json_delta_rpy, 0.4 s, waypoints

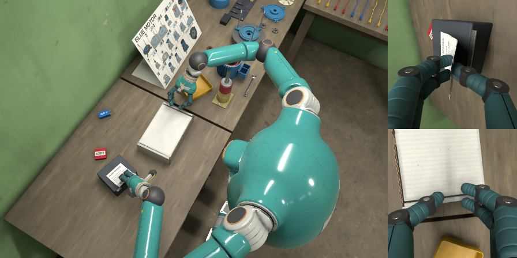R 491 -155 922, 16 43 -89, 99 -1 17, 23, tips 0 -20 145, 12 20 147, -12 20 147. L 486 238 924, 69 -17 -70, -68 17 -71, 0, tips 0 6 144, 12 -6 147, -12 -6 146. Base. Camera 124 471 2086, 19 -42 -89, -88 -48 5

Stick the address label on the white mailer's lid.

{"right": {"position": {"x": 0.2, "y": -0.1, "z": -0.2}, "thumb": {"thumb_x": 0.0, "thumb_y": -0.7, "thumb_z": 0.7}, "index": {"index_x": 0.0, "index_y": 0.4, "index_z": 0.1}, "middle": {"middle_x": 0.0, "middle_y": 0.4, "middle_z": 0.1}}, "left": {"position": {"x": 12.8, "y": -6.0, "z": 61.2}, "rotation": {"roll": 0.5, "pitch": 0.5, "yaw": -1.0}, "thumb": {"thumb_x": 0.0, "thumb_y": -9.3, "thumb_z": -4.6}, "index": {"index_x": 0.0, "index_y": 9.7, "index_z": -4.7}, "middle": {"middle_x": 0.0, "middle_y": 8.9, "middle_z": -4.1}}, "base": {"forward": 0.0, "left": -0.1, "turn_left": 0.0}}
